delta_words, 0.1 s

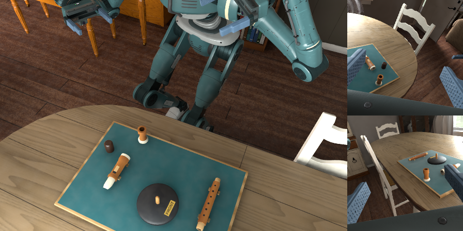R -267 596 859, 66 7 -75, -74 -7 -66, 110. L 108 419 651, -90 29 -31, -36 -11 93, 110. Base. Camera 846, 1 79 62, 100 -1 0

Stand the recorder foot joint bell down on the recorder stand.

R right 0 L right 0 B536472515
